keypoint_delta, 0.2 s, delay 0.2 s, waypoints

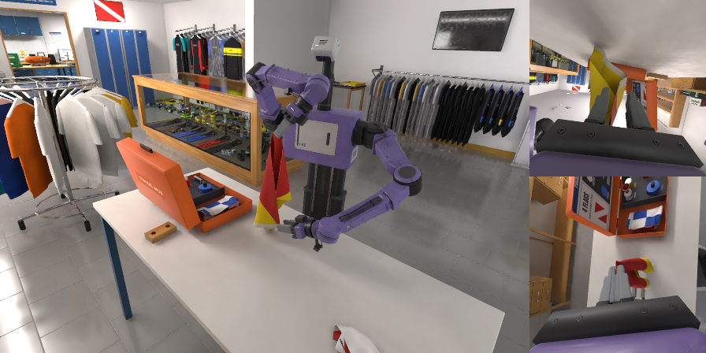R 58 306 1063, -60 80 5, 48 31 82, 2. L 89 663 998, -72 33 61, -65 0 -76, 32. Base. Camera 776, 1 41 91, 100 -2 0

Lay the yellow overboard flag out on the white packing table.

R500500500502501504498499496 L472513522497498496503498504 B500500500
